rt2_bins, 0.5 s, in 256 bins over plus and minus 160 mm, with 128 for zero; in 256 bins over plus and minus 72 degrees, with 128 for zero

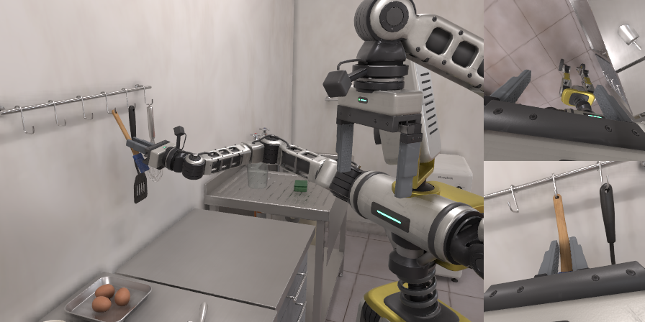R 579 -580 438, 69 -67 28, -70 -71 1, 20. L 376 223 540, 0 0 -100, 0 -100 0, 110. Camera 760 646 719, -39 -88 -28, -91 40 -1

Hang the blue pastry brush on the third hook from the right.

0 149 107 115 103 104 131 252 128 128 128 128 128 128 0
